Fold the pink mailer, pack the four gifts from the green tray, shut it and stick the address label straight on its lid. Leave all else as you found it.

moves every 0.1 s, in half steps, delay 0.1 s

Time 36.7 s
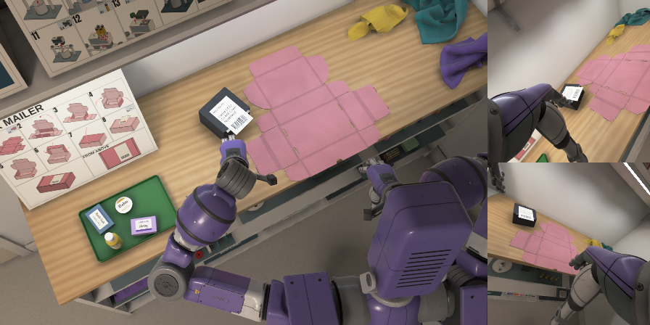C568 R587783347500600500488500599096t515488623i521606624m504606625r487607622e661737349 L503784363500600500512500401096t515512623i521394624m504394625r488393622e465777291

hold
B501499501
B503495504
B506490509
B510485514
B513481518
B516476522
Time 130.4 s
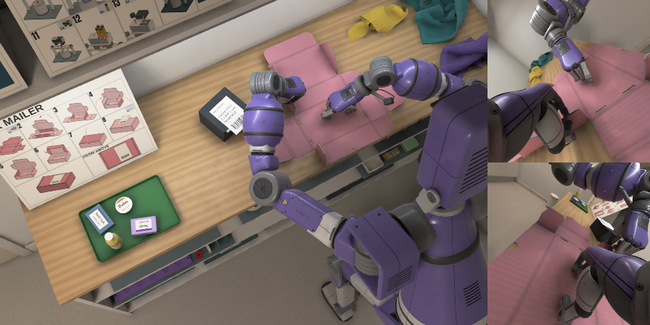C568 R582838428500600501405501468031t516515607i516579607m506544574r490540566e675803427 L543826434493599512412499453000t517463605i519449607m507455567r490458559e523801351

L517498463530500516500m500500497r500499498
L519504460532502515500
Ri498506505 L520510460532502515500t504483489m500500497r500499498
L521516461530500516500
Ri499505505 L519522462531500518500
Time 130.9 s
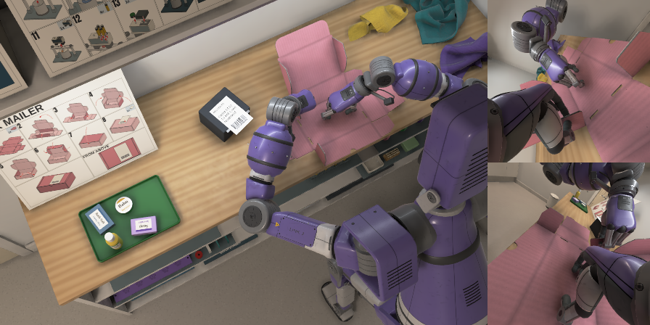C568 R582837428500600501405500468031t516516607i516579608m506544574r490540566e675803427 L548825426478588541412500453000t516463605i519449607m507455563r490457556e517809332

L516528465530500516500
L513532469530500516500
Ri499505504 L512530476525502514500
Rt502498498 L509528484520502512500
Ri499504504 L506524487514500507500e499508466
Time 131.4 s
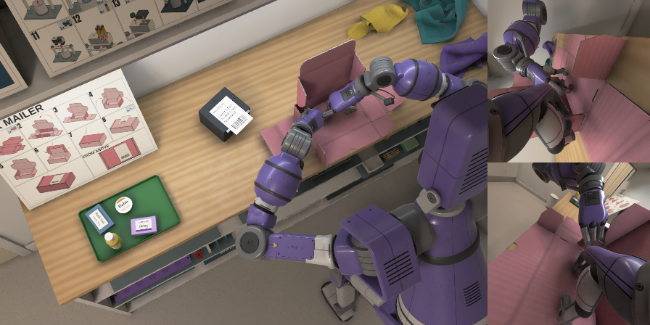C568 R582837428500600501405500469031t516515607i516579608m506544574r490540566e675803427 L551829420467571562412500453000t517463605i519448607m507455563r490457556e516814316

Rt501498498
hold
hold
R503506501i499503504
R503480501
R501436502498502494500t500499499 L501512497498500501500
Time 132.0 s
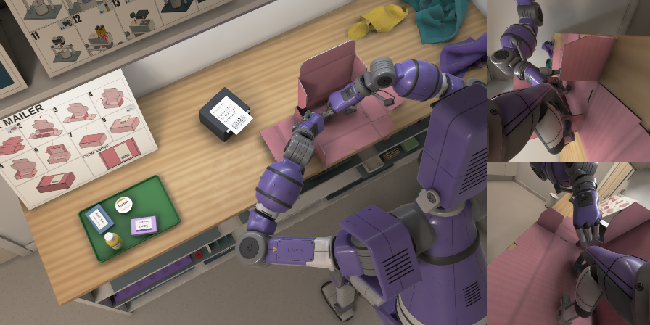C568 R583837428501600501405501469031t517516607i515580610m506544574r490540566e675803427 L551830419466568564412500453000t516463605i519448607m507455563r490457556e516814314

R499394503499510498500t499500500i500499499 L499510498
R496386506502530499500i501496497e491438516
R491392510500552500500i501496497e493436514
R490406513500564500500i501498498
R488412513500568500500
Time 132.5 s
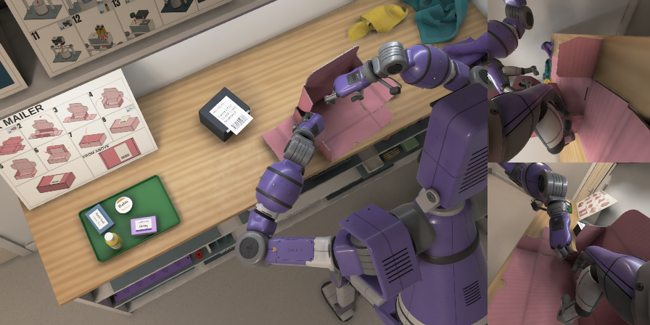C568 R581811430502600500400502496030t516516607i516578608m506544574r490540566e673788431 L552830419466568564412500453000t517463605i519448607m507455563r490457556e516814314

R488416513500568500500
R488416513501568502500
R489420511501568502500
R488416513501570502500
R487418516501568502500e447426491
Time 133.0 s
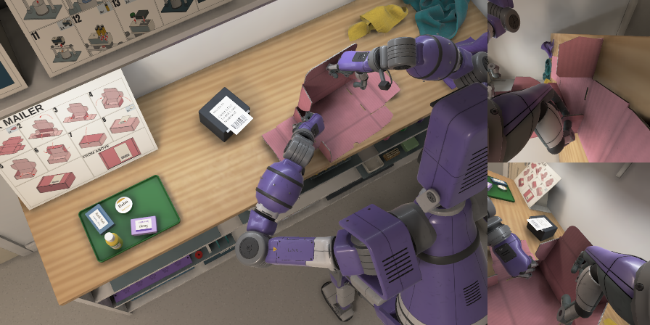C568 R579788433501600500418501557030t516516607i516578608m506544574r490540566e663772432 L551830419466568564412500453000t517463605i519448607m507455563r490457556e516814314

R483420522500566500500i499500499e450414483
R470440549500550500500e455420479
R457464575502534499500
R464510571502518499500
R475546546
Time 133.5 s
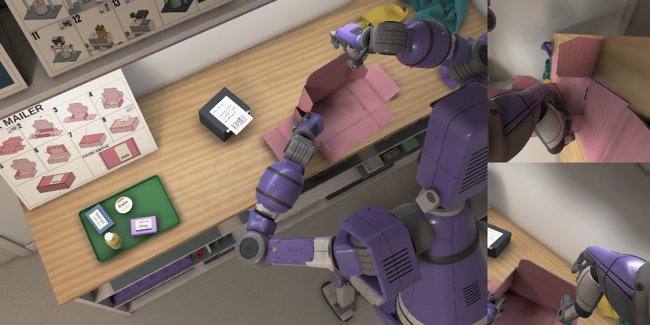C568 R571772445501600499452501588030t516516607i516578607m506544574r490540566e650757427 L551830419466568564412500453000t517463605i519448607m507455563r490457556e516814314

R488554524
R497540508501498502500
R498526501
R500516500
R500510500
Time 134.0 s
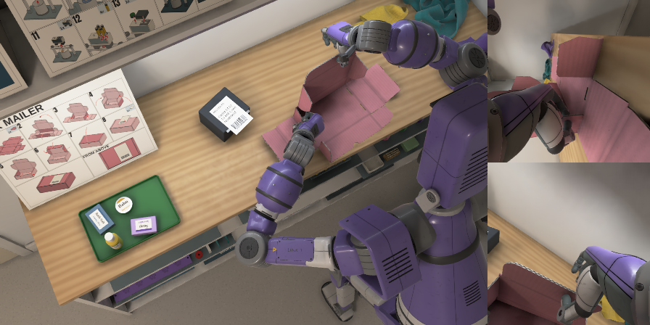C568 R569782449500600500452500588030t516516607i516578607m506544574r490540566e651763429 L551830419466568564412500453000t517463605i519448607m507455563r490457556e516814314

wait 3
Lt505483490i504516487
hold
R499500498
hold
hold
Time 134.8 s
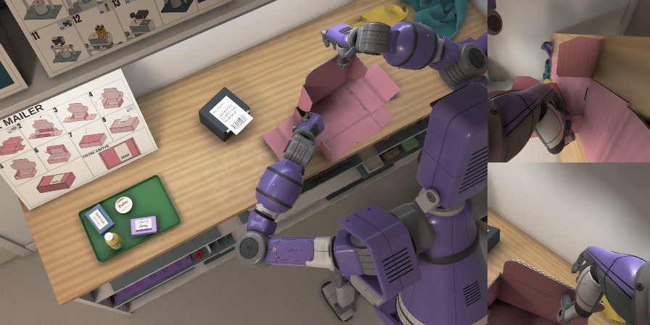C568 R569783449500600500452500588030t516516607i516578607m506544574r490540566e651763429 L551830419466568564412500453000t517463605i519449607m507455563r490457556e516814314

hold
Rt501505499i501495500
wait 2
Rt499499500i500495500
Rt499498500
Ri500496500
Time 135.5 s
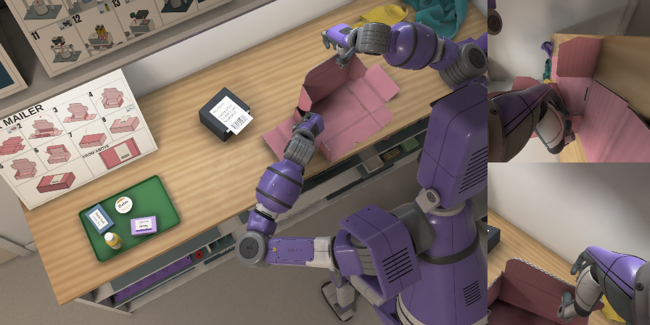C568 R569783449500600500452500588023t516519606i517571607m506544574r490540566e651763429 L551830419466568564412500453000t517463605i519449607m507455563r490457556e516814314

Rt500499500i500496500
Ri500496500
Ri500496500
Ri500496500
Ri500495500
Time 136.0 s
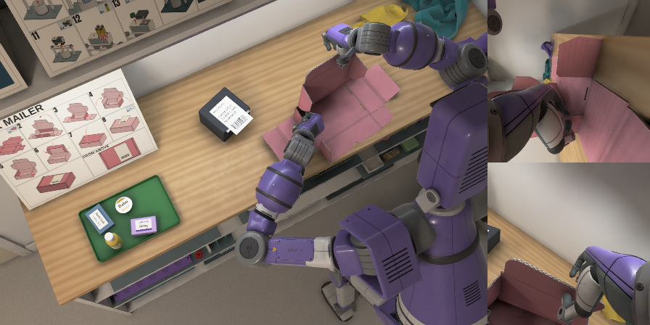C568 R569783449500600500452500588022t516518606i517566607m506544574r490540566e651763429 L551830419466568564412500453000t517463605i519449607m507455563r490457556e516814314

hold
Ri500495500
Ri500495500
Ri500495500
Ri500495500
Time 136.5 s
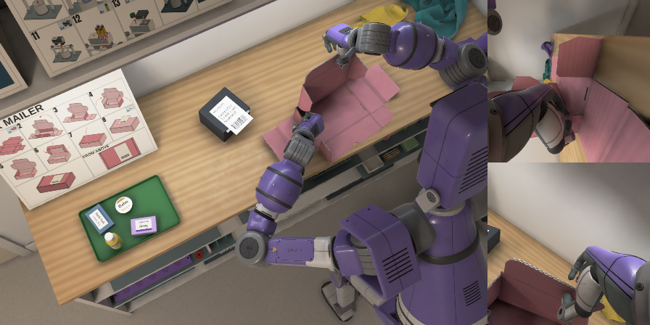C568 R569783449500600500452500588018t516518606i518559608m506544574r490540566e651763429 L551830419466568564412500453000t517463605i519449607m507455563r490457556e516814314

Ri500495500
Ri500495500
Rt500502500i500498499
Rt501509499i502493496m500500498r500500498
Rt501504500i500498500m500500501r499500500
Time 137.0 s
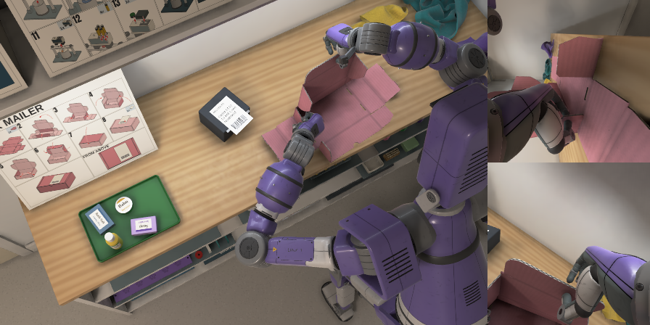C568 R569783449500600500452500588014t516519606i519553608m506544574r490540566e651763429 L551830419466568564412500453000t517463605i519449607m507455563r490457556e516814314

Rt501505499i501495498m500500499r500500499
Rt501510497i502491494m500500497r500501498
Rt501516494i503486488r500500497
Ri502490492m500500497r500500497
Rt502519491i502489493m500500497r500500497
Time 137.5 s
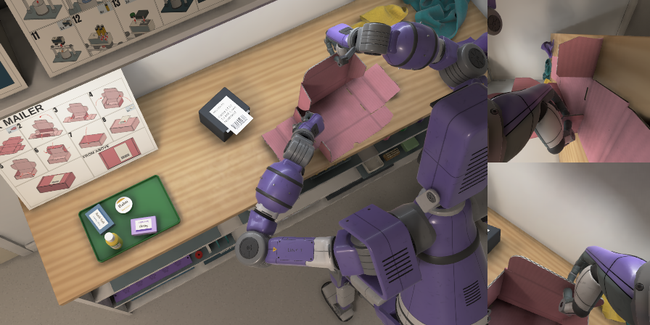C568 R569783449500600500452500588000t517529607i521544602m506544571r490541563e651763429 L551830419466568564412500453000t517463605i519449607m507455563r490457556e516814314

R499500498503494503500i503486491m500500497r500500497
R503500490511482506500i504485489m500500497
R501502491520480512500m500500497r500501497
R496506500526488517500t503515488i504484487m500500497
R492512507533496523500e538524509
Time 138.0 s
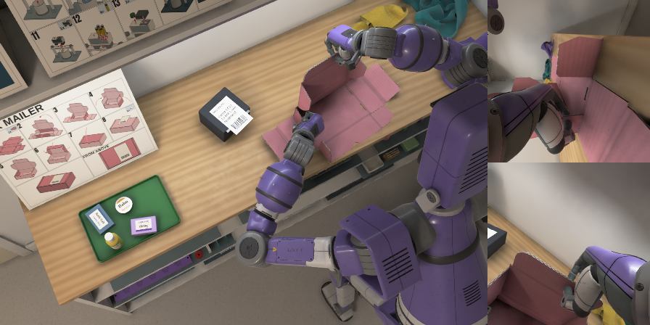C568 R569782448494599510443488582000t517532609i520546605m506545567r490542559e657766431 L552830419466568564412500453000t517463605i519449607m507455563r490457556e516814314

R491518510538500526500m500500497r500501498e535530507
R490526513538500526500e533534506
R487534516539500527500
R486542519538498526500t502515488i504483486m500500499r500500499
R486548519538498526500
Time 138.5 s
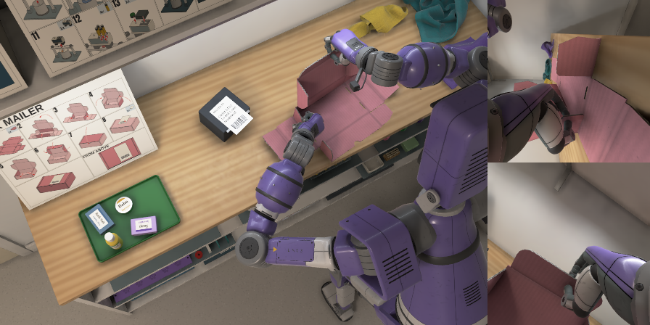C568 R566783452471586543451448570000t517533608i520548607m506546563r490543556e664774432 L551830419466568565412500453000t517463606i519449607m507455563r490457556e516814314

R486552519538500526500
R487552516539500527500
R489550515536498526500e512568493
R490550513536498526500e507562491 L500508500
R492544512530500520500
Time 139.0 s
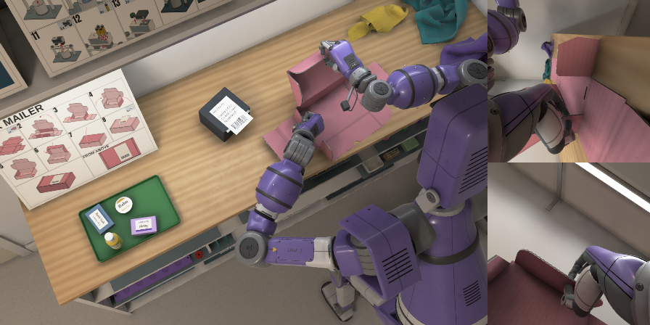C568 R562791457453556568468417546000t518534607i520548606m506546563r490543556e667790431 L551830419466568564412500453000t517463605i519449607m507455563r490457556e516814314

R493538509523500514500
R492528512500500500500
R487520520470500478500
R481514529447500463500e480440510
R476516531438498458500e467424509
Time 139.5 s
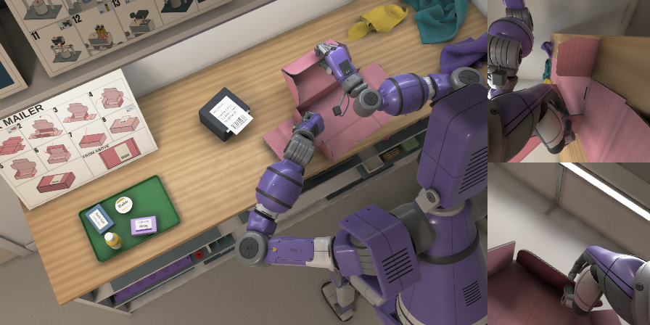C568 R559797462454559567466419548000t518534607i520548606m506546563r490543556e664789431 L552830419466568564412500453000t517463605i519449607m507455563r490457556e516814314

R474522536435500455500
R471528540435500455500
R472534537438500458500
R473538535444498462500 Lt505483491
R477542529453498469500
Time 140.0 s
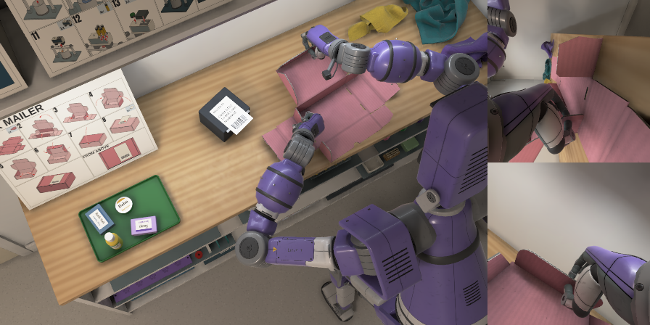C568 R553805470487597521445475579000t518534607i520548607m506546563r490543556e645775428 L552830419465568564412500453000t517463605i519449607m507455563r490457556e516814314

R481546523462500476500
R486550519470500480500
R493554509481500486500
R499558503491502493500
R502560499494502496500
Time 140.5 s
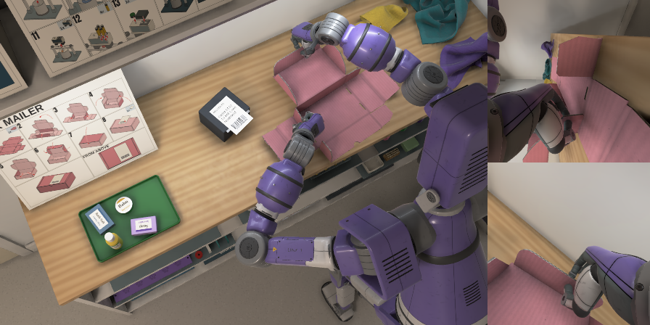C568 R551818473506599492442510581000t518534607i520548607m506546563r490543556e626776419 L552830419466568564412500453000t517463606i519449607m507455563r490457556e516814314

R503546497495500498500
R499496503500500500500
R495444509506500504500
R500412500511500506500e526456517
R510400487514500507500
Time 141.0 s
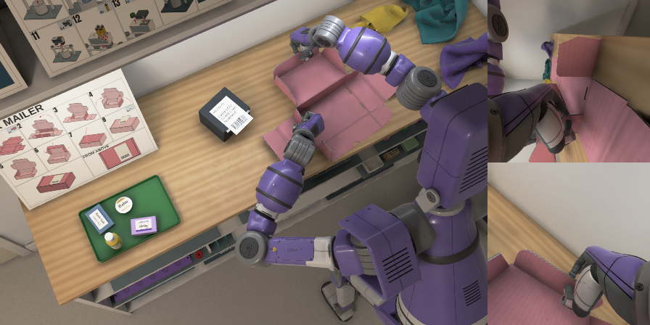C568 R551817473506599491443511581000t518534607i520548607m506546562r490543556e627773420 L552830419466568564412500453000t517463606i519449607m507455563r490457556e516814314

R520404470515500511500
R527416461517500515500
R520448470513500510500
hold
R499502498
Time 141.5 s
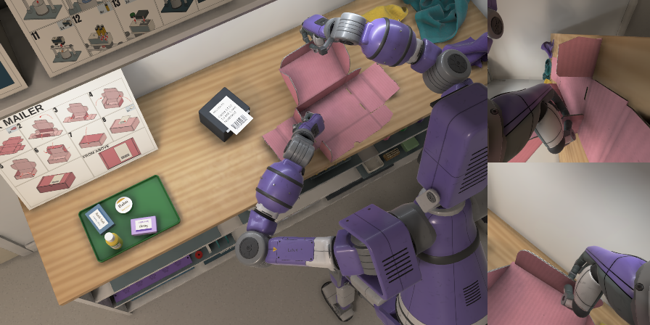C568 R555796467497600505443494582000t518534607i520548607m507546563r490543556e642767427 L552830419466568564412500453000t517463606i519449607m507455563r490457556e516814314

hold
Rt501512492i503486488
Rt500504498i501494496
Rt500499500i500500501
Ri500501501
Rt500498500i499502501
Rt500497499i499502500
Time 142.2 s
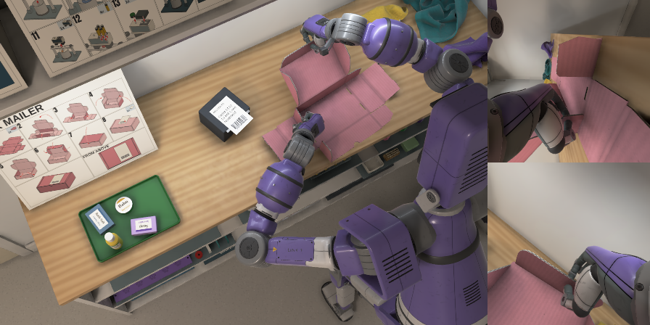C568 R555796467497600504443495582000t517533608i520549608m506546563r490543556e642767427 L552830419466568564412500453000t517463606i519449607m507455563r490457556e516814314

Rt500494501i499506500m500500501r500500501
Rt499491499i498515500m500498504r500499505
Rt499489500i498519500m500498509
Rt498486502i498519500m500499507r500499505
Rt497488506i498515500m500498509r500499505
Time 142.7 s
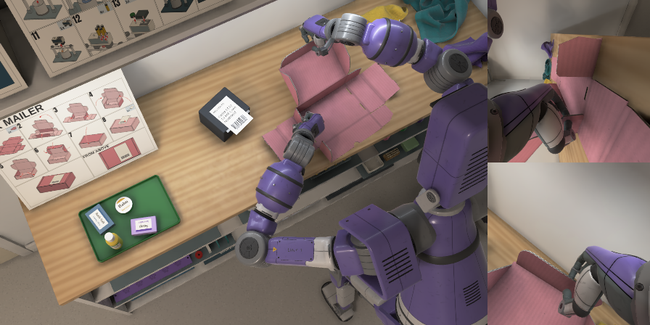C568 R555796467497600504442495582019t517521607i517566608m507544569r490542560e642767427 L552830419466568564412500453000t517463606i519449607m507455563r490457556e516814314

Rt499494503m499500508r500499505
R501500502t500500499m499501508r500499504
R501486502t501503496i500501500
R500466500t501503496m500501503
R499448498m500500497
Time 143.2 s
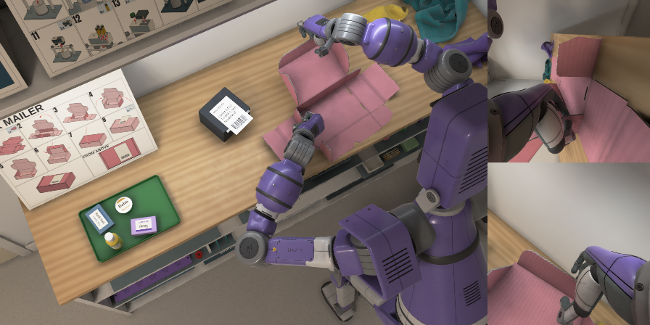C568 R555794467497600504442495582031t516515608i516578608m506544579r490541566e642766427 L552830419466568564412500453000t517463606i519449607m507455563r490457556e516814314

R504442494t500501499m501499495
R527458459500496500500e533478508
R553488423500490500500e576498523
R564520416499470498500m500500499e593522527
R555540428497448497500e586536522
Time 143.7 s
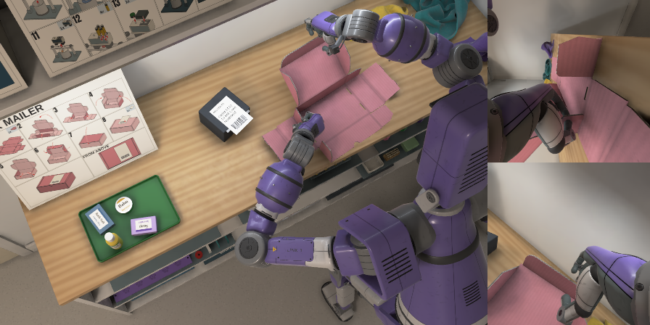C568 R563785456496600505438494578029t516516607i516578608m507543575r490540566e654763430 L552830419466568564412500453000t517463606i519449607m507455563r490457556e516814314

R543550442496434495500e575544515
R534550456497430497500e558542509
R528552463497428497500
R527552465497428497500
R527552465499428496500
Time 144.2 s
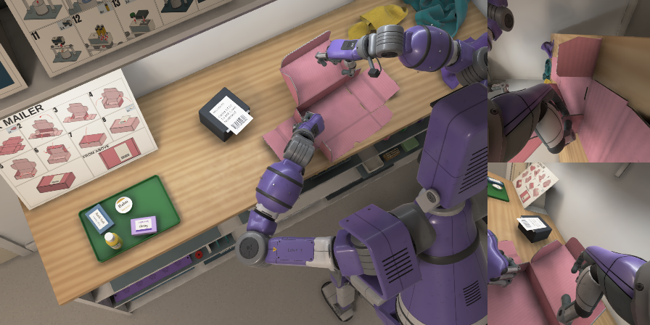C568 R573798442498600502404497528030t516516607i516578608m506543574r490540566e669775432 L552830419466568564412500453000t517463606i519449607m507455563r490457556e516814314

R527552465499430496500 L498508501497498499500
R525562466497430497500 L500504506492488497500
R524576469497434497500 L501498513486476493500
R519598477497450499500e509550494 L493490520480480488500
R512612487499470498500 L486484523477490486500
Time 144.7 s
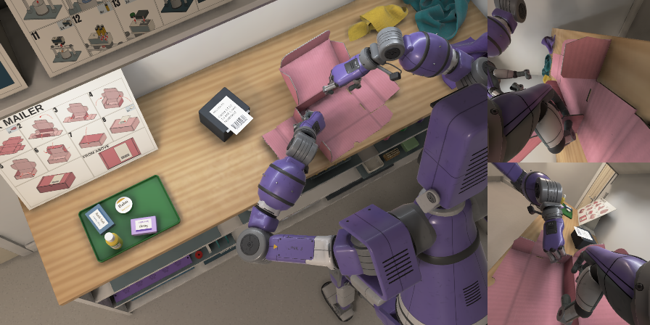C568 R580815433500600500406500466030t516516607i516578608m506543574r490540566e672787431 L552829420462574556417500444000t518463606i519449607m507455563r490457556e517815320

R506604493499486498500 L482484525474498483500
R501578497 L483484526473500481500
R500550500 L484488524476500484500
R500534500500500500500 L486492523481500486500
R500522500 L490498513488500492500
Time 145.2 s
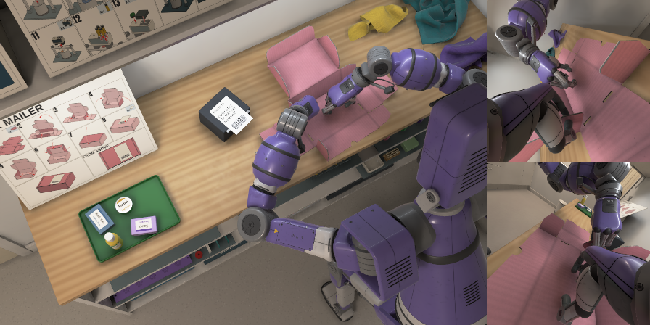C568 R582836432500600500409500458030t516516607i516578608m506543574r490540566e673797429 L548826426474590536418500443000t519463606i519449607m507455563r490457556e518809333

R501518502501500497500
R503520501502500495500
R503526501
hold
L499502503
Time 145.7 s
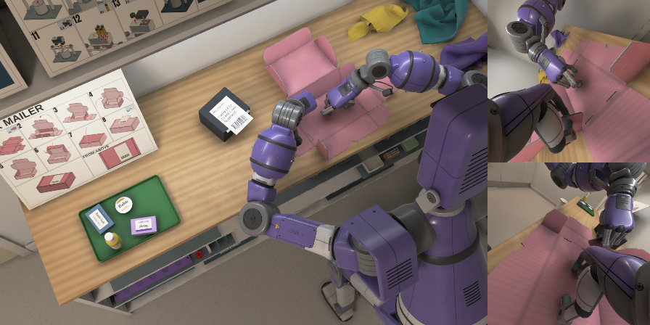C568 R582838432501600501409502458029t516516607i516578606m506543574r490540566e673797429 L547826426477591533418500443000t519463606i519449607m507455563r490457556e518809334

hold
Li504516486
Ri499499502 Lt503487493i503513489
Lt501495497i501506496
Rt499499501i499499503 Lt500501500i500499500
hold
L499502503t500502500i500498500
Lt500503500i499497500
Lt500506500i499493500m500500501r500500501
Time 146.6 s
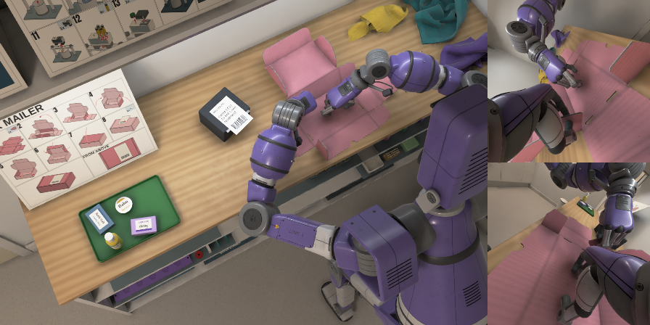C568 R582838432501600501409502458030t516516607i516577607m506543574r490540566e673797429 L547826426476591533418500443000t518465606i519447607m507455563r490457556e518809334

Lt499510501i498487500m500501505r500501505
Rt499500500i499500503 Lt499510500i499487500m500501506
Ri499501503 Lt499505500i499491500m500500506r500501505
Lm500500506r500501505
Lm500500505r500501505
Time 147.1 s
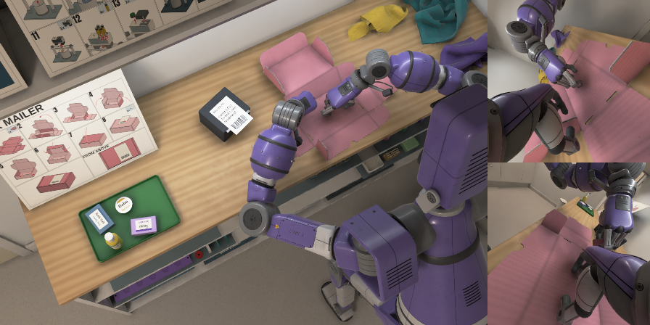C568 R582838432501600501409501458030t516516607i516577607m506543574r490540566e673797429 L547826426476591533418500443016t517475606i517431607m507456570r490459562e518809334

L499500503
L501490497m500500502
L505474491
L509454486
Ri499502503 L517446478497500499500
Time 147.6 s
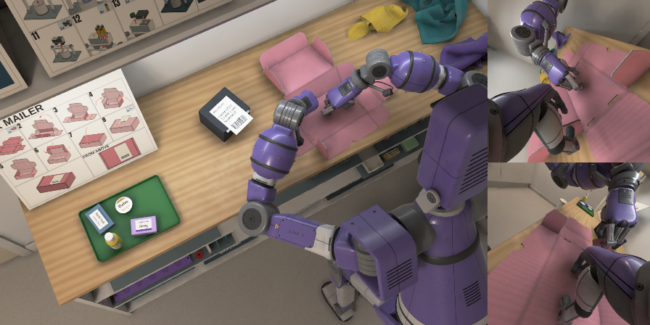C568 R582838432501600501409501458030t516516607i516577607m506543574r490540566e673797429 L548820424476591533418500443016t517475606i517431607m507456574r490459566e517807335

L535464447485500489500
L553492412470500480500
L560510392462500474500
L562516391459502473500
L548534416467502477500
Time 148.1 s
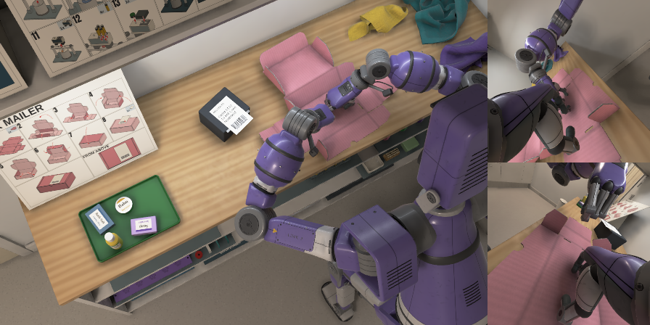C568 R582838432501600501409501458030t516516607i516577607m506543574r490540566e673797429 L563817401492599510418500443016t517475606i517431607m507456574r490459566e515806329

L530552447479500485500
Ri499502504 L516554474488500492500
L506540493
Rt499501500i499503504 L500528500497500499500
L496518501
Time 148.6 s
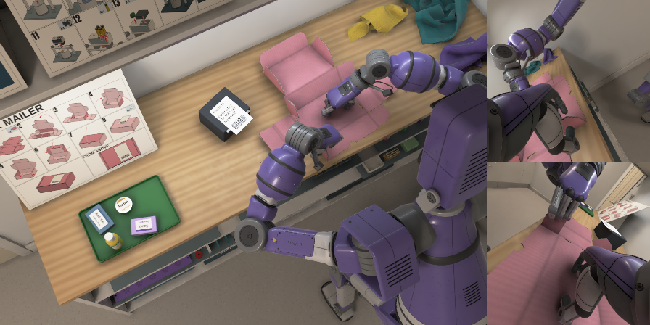C568 R582838432501600501409501458030t516516607i516577607m506543574r490540566e673797429 L568828393500600500418500443016t517475606i517431607m507456574r490459566e516811323

L497510503
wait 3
Ri499504504
Rt500499500
L501500502
Ri499505504
hold
hold
Lt500495500i500504500
hold
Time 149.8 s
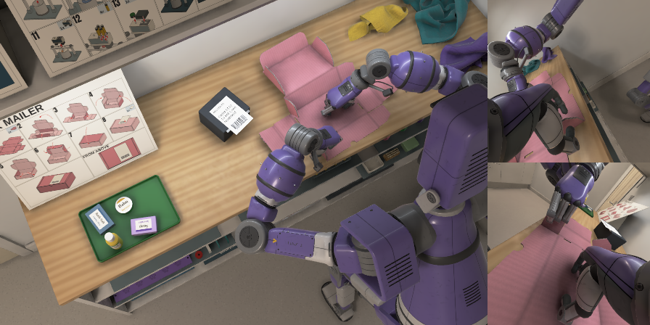C568 R581838432500600501410500457029t515517607i516577607m506543574r490540566e673797429 L568829393500600500418500443016t517475606i517431607m507456574r490459566e516811323

Rt501499500i499506503 Li500504500
Lt500498500i500504500
Li500504500
Lt500498500i500504500
Rt501498501 Lt500497500i500505500
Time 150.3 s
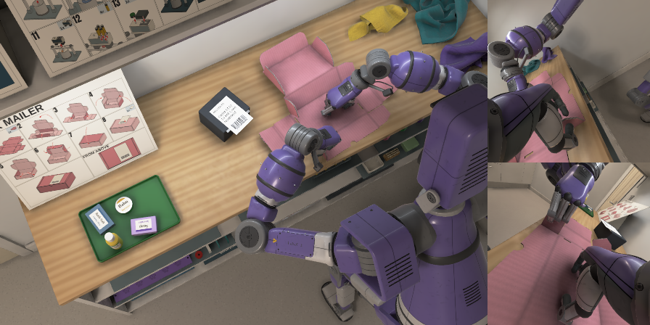C568 R582838432500600501410501457029t516517606i516578607m506543574r490540566e673797429 L568829393500600500418500443007t517469606i518438607m507456574r490459566e516811323

Ri498506504 Lt500497500
Lt500497500i500505500
Rt501497500 Lt500497500i500505500
Lt500497500i500505500
Lt500497500i500505500
